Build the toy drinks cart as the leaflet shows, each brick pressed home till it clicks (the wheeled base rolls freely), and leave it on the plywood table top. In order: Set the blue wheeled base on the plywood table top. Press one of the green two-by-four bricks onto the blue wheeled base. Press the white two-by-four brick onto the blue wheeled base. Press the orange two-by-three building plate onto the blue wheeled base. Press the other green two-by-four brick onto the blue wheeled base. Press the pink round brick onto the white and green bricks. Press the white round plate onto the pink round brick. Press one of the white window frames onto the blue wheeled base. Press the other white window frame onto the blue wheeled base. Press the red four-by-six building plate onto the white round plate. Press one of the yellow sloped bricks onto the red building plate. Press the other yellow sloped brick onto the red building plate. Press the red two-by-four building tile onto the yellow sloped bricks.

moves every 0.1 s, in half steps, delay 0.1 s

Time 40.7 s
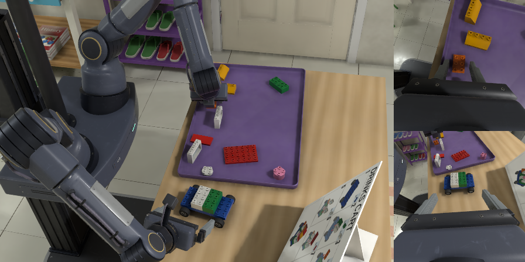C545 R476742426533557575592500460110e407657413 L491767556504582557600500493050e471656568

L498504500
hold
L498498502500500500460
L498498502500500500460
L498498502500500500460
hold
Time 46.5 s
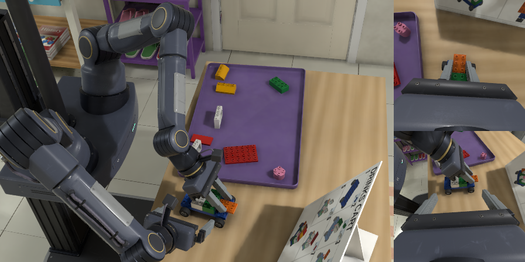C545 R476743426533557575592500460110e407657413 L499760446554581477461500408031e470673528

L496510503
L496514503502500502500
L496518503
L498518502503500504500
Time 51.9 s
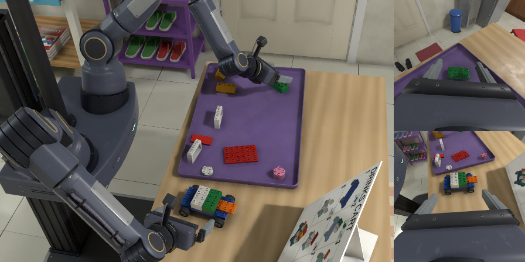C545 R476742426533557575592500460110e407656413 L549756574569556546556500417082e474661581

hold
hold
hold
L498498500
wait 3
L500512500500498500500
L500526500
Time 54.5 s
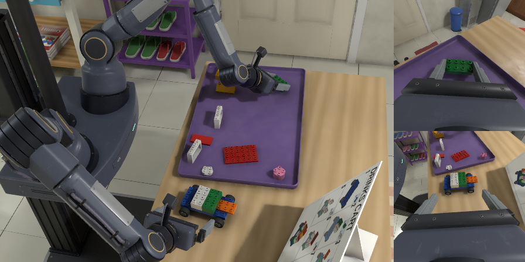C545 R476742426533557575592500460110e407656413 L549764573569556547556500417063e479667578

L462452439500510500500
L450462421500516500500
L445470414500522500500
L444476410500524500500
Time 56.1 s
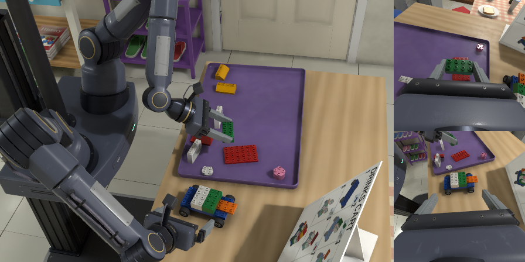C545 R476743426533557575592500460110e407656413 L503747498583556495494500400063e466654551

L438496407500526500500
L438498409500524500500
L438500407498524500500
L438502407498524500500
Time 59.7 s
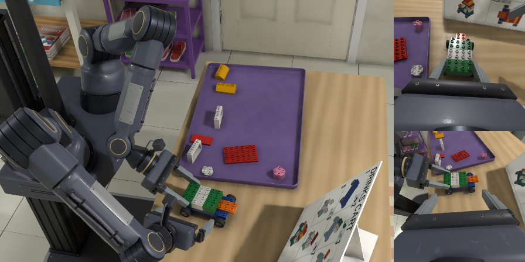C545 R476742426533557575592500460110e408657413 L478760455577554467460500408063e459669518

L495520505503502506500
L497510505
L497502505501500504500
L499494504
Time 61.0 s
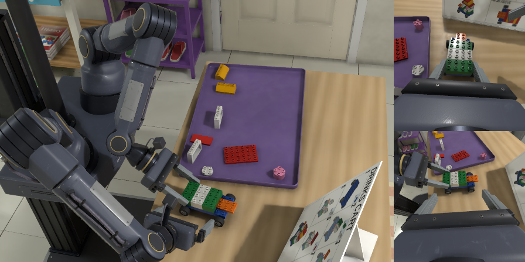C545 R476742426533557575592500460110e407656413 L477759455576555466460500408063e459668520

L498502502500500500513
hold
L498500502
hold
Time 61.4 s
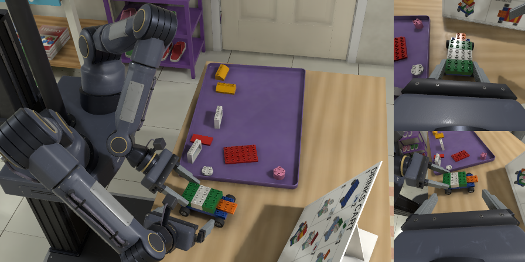C545 R476742426533557575592500460110e407656413 L477759455576555466460500408063e459668519

hold
hold
L498496502
L498478502
L503458504500502498474
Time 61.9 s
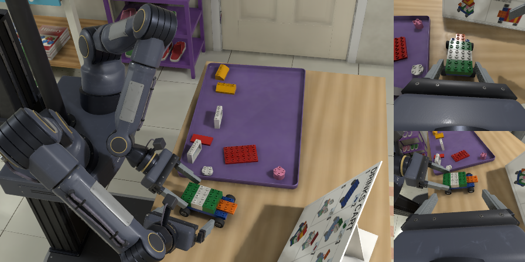C545 R476742426533557575592500460110e407656413 L477759455576555466460500408076e459668519

L522444511500504498500
L546442519500508500500
L571456527500518500500
L588478532500524500500
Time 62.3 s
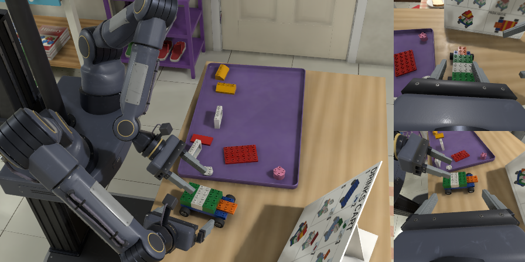C545 R476742426533557575592500460110e407656413 L484747458575555462455500411054e460661529

L595494533500526498500
L597498533498528498500
L595502535498528498500
L595506535498528498500
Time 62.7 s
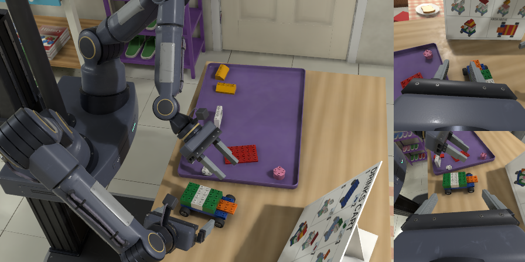C545 R476742426533557575592500460110e407656413 L505746464566554448438500421050e469659548

L595510535500528500500
L593516535500528500500
L589522534498526498500
L578526532498524498500
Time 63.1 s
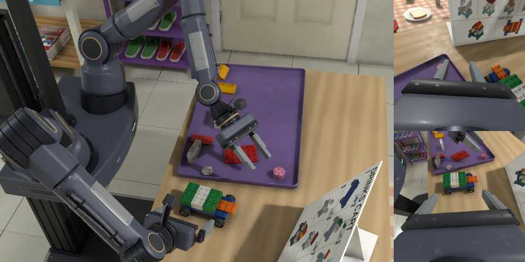C545 R476742426533557575592500460110e407656413 L526750471554554436423500436050e478665565

L559528525498516500500
L537528516498508500500
L513516506500504498500
L503504504
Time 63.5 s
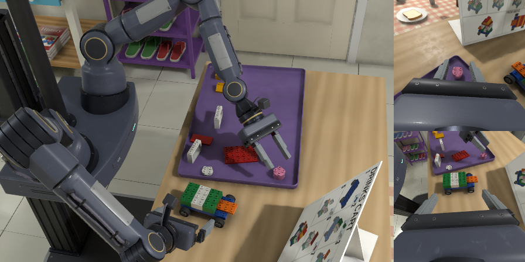C545 R476742426533557575592500460110e407656413 L538756476547553430417500444050e485677575

L498498502
hold
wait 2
L498498500
L498498498
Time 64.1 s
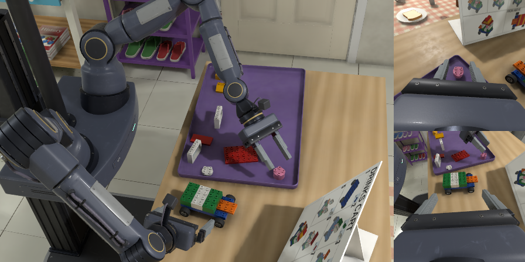C545 R476742426533557575592500460110e407656413 L538756476547553430417500444050e485678576

hold
hold
hold
L500510502
L500524502498500502500
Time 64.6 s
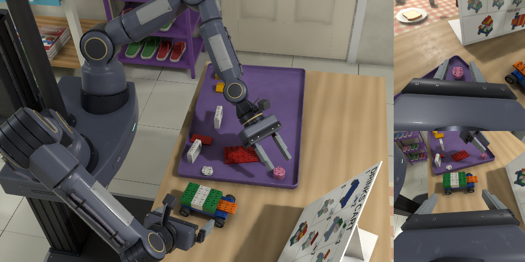C545 R476742426533557575592500460110e407656413 L538756475547553430417500444050e486678575

L500536502
L500540502
L500532502
L498522502
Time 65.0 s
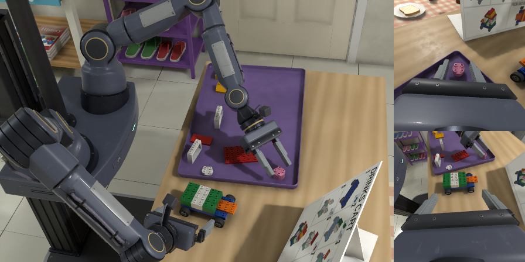C545 R476742426533557575592500460110e407656413 L538763475547553429417499444050e488685576

hold
L498502502
hold
L498500502500500500460
L498498502500500500460
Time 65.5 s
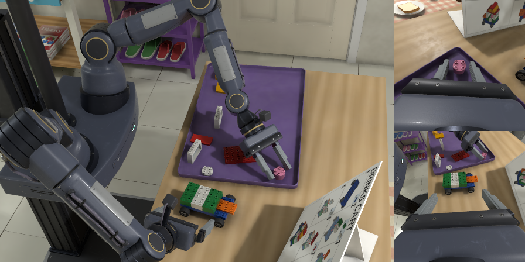C545 R476742426533557575592500460110e407656413 L538766475547553429417499444050e489689576

L498498502500500500460
L498498500500500500460
L498498500500500500469
L498498502
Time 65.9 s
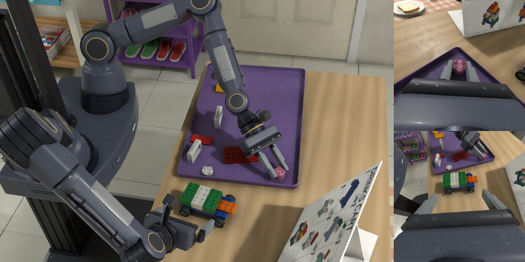C545 R476742426533557575592500460110e407656413 L538766475547553429417499444030e489688576

L498488502
L496472503
L485454496500494500500
L465440486500486498500
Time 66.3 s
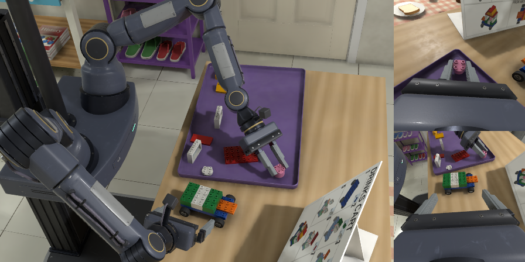C545 R476743426533557575592500460110e407656413 L538762475547553430417499444030e488686576

L443442475500482500500
L428452469500476500500
L421464466500474500500e456436420
L417474465502472500500e455450414
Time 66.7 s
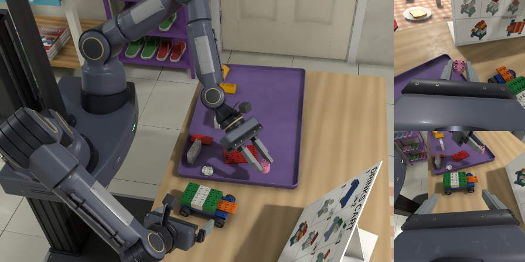C545 R476742426533557575592500460110e407656413 L525751469557553437427499432030e481670566

L411478464502472500500e457464414
L411484466500474500500e462478417
L411488464500474500500
L409492464500472500500
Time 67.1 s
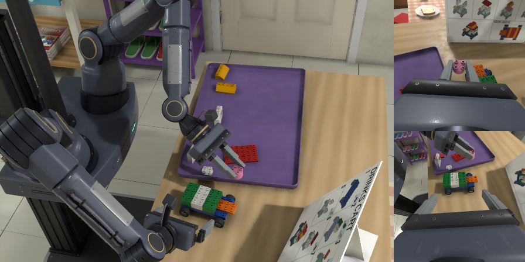C545 R476742426533557575592500460110e407656413 L506747461569553450442499419030e472662549

L411498464500474500500
L416506467502476500500
L435514474500482500500
L457522485500490500500
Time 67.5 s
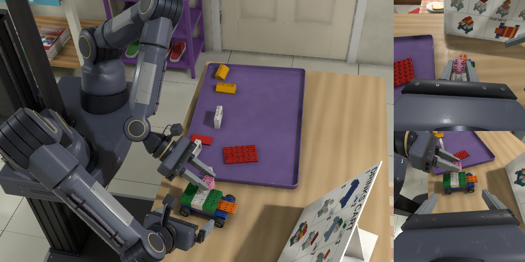C545 R476743426533557575592500460110e407656413 L488748454577553464458500409030e463662530

L479520493
hold
hold
hold
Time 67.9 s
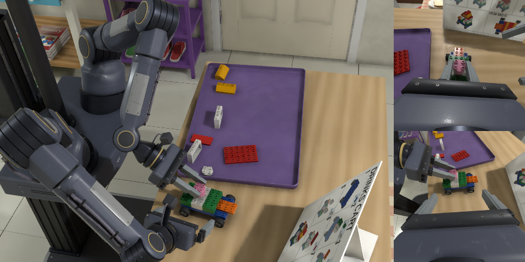C545 R476742426533557575592500460110e407656413 L484751452578553467460500408030e461665524

hold
L502504502498500498500
L504510501497500496500
L503510504
L501508504
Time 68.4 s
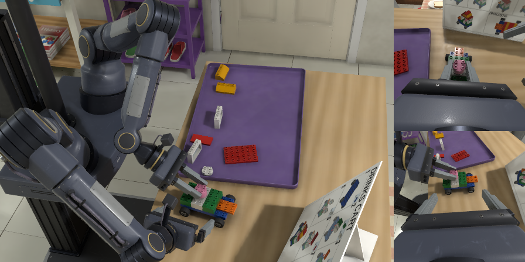C545 R476742426533557575592500460110e407656413 L485753452578552466460500408030e461666523

L498508502
L498508502
hold
L496506503
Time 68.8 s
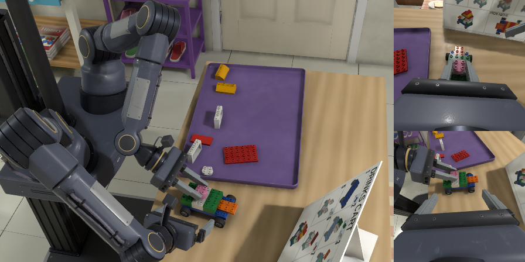C545 R476742426533557575592500460110e407656413 L485754452579551466460500408030e461668522

hold
hold
L498506502
L498510502
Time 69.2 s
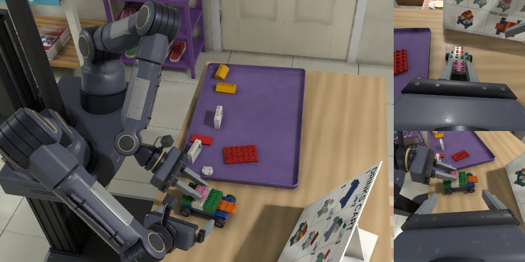C545 R476743426533557575592500460110e407656413 L485754452579551466460500408030e461668522

L498516502503500504500
L498522502503500506500
L496522503503500506500
L496524503
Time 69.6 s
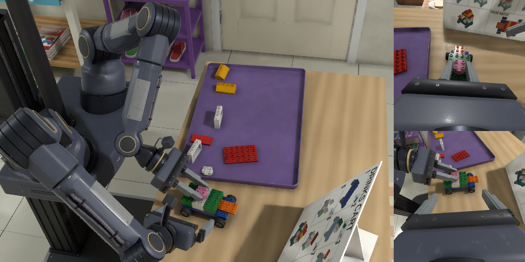C545 R476742426533557575592500460110e407656413 L485754452579551466461500408030e462668522

hold
L494520503
L494512503503502506500
L494504503501502504500
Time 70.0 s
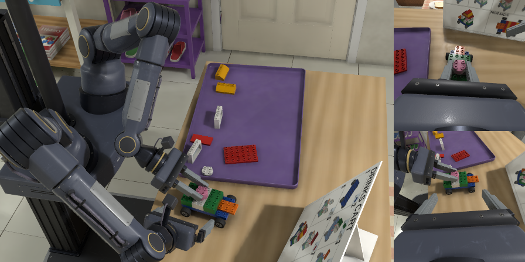C545 R476743426533557575592500460110e408657413 L485754452579551466461500408030e462668521

L496496503
L496492503500502502500
L498490502
L498492502
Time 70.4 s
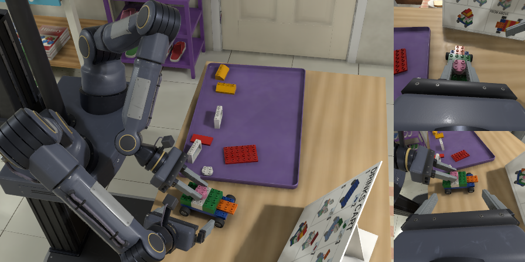C545 R476743426533557575592500460110e407656413 L485754452578552466460500408030e462668522

hold
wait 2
L498500502
L498504502
L498504502
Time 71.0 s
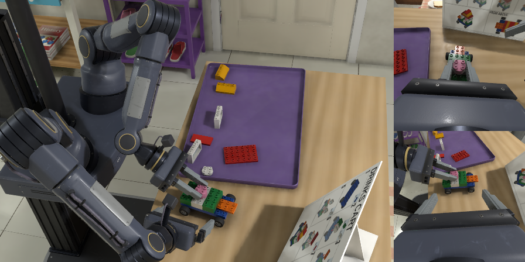C545 R476742426533557575592500460110e407656413 L485753452578552466460500408030e462667523

L498502502500500500514
hold
hold
hold
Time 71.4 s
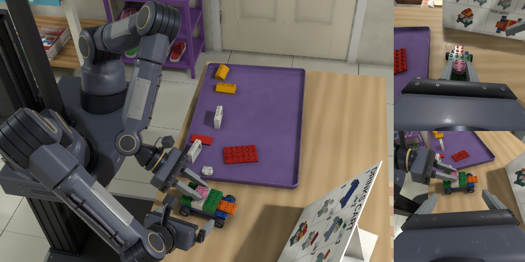C545 R476742426533557575592500460110e407656413 L485754452578552466460500408030e462668522

hold
hold
L498496502
L498478502
L499456504500502500496
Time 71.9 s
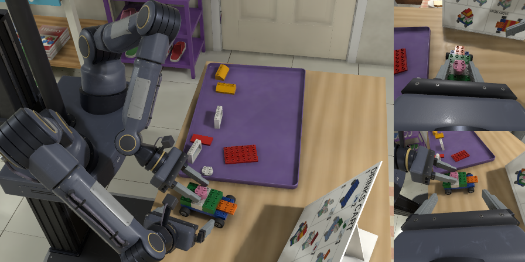C545 R476743426533557575592500460110e407656413 L485754452578552466460500408044e462668522

L500446512500510502500
L502450522503520506500
L503468530506528509500
L502486534506534511500
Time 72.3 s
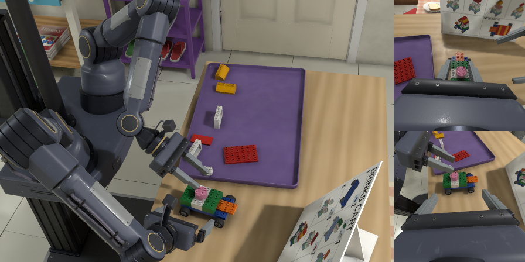C545 R476742426533557575592500460110e407656413 L485743455573555459451500413040e462660532

L502500534508534511500
L502504534510536511500
L500506535510536511500
L500508538510536511500
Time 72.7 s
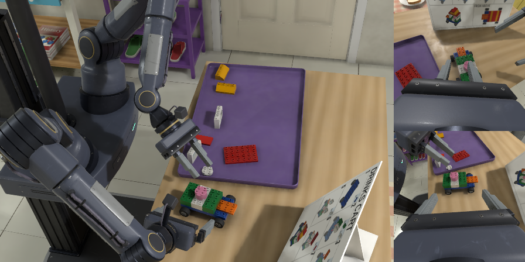C545 R476742426533557575592500460110e407656413 L486743462555563446430501429040e465654549

L500510536510536511500
L500512536512536508500
L500514536511536506500
L500518536512536508500
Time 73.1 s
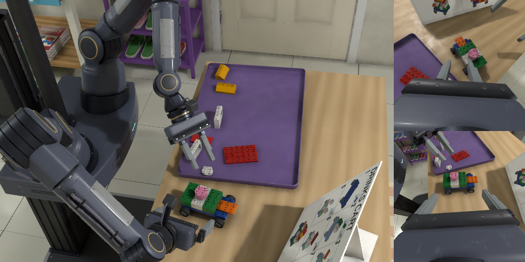C545 R476742426533557575592500460110e407656413 L486746470535571439413500451040e465651562

L502518534513534506500
L499516531511534504500
L499520529511534502500e459482448
L499526531512532502500e486500464
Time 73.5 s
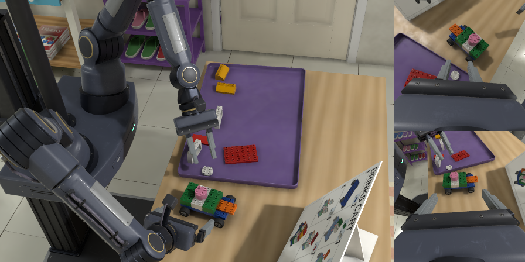C545 R476742426533557575592500460110e407656413 L486750477516577439403500475040e455644557

L498532527512526502500
L497530519509518503500
L498518511504510501500
L499506504
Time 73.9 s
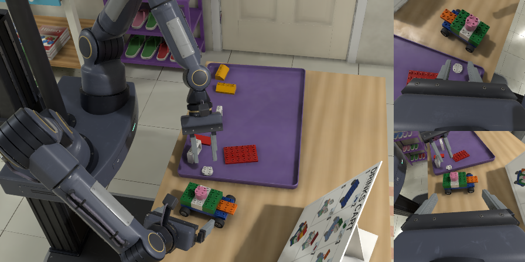C545 R476742426533557575592500460110e407656413 L487756481505582443400500492040e454645551

hold
hold
L500512502
L502528502
L502540502498498500500
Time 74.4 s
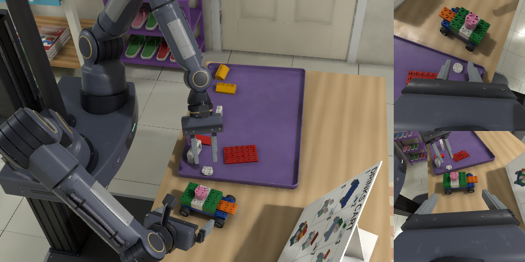C545 R476742426533557575592500460110e407656413 L486758481504582443400500493040e456646551

L500544500
L498538502
L498526502
hold
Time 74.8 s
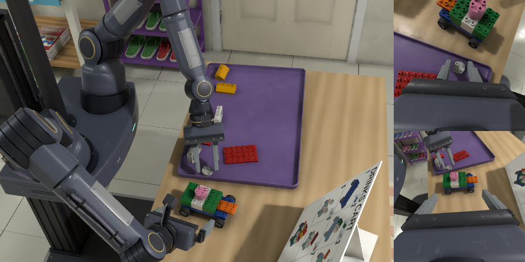C545 R476743426533557575592500460110e407656413 L487767481504582443400500492040e465653553

L498502502
hold
L498500502500500500460
hold
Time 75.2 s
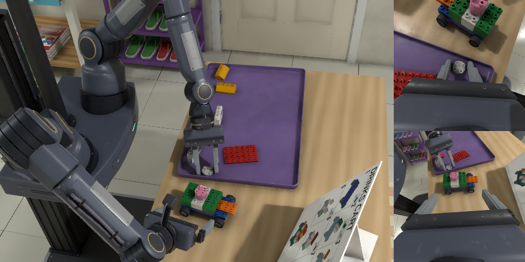C545 R476742426533557575592500460110e407656413 L487768481505582442400500492040e467654553

hold
hold
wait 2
L498496502
L498476502
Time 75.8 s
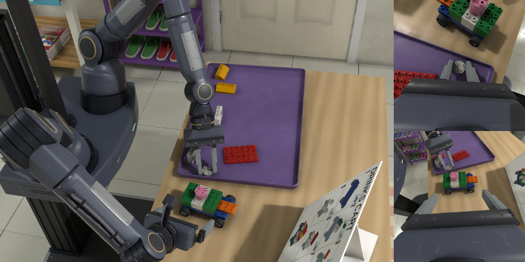C545 R476743426533557575592500460110e407656413 L487768481505582443400500492031e467654553

L498454498500502500500
L495430481500508500500
L491418459500514500500
L487422433500518500500
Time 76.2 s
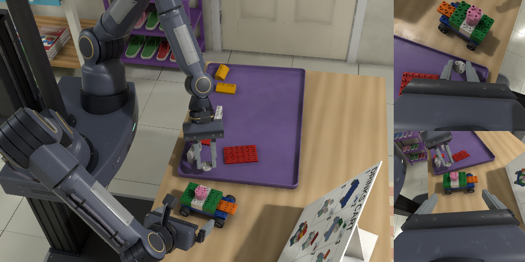C545 R476742426533557575592500460110e407656413 L487760479503582442400500494031e458648550

L484438414502520500500
L482462406500520500500
L485480409498518498500
L491502435498512498500
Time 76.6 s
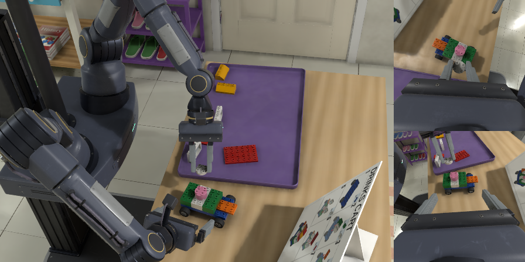C545 R476743426533557575592500460110e407656413 L483746461494582443400499509031e447645538

L494516463500508500500
L495514485
L497506496
hold
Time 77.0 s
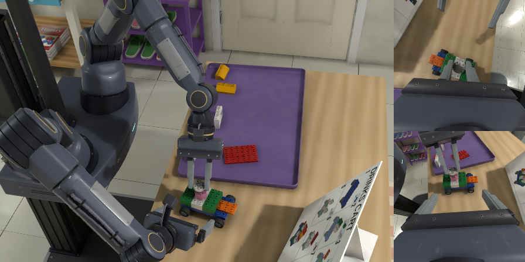C545 R476743426533557575592500460110e407656413 L482748451491582444401499516031e448650530

hold
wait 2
L499498504
hold
hold
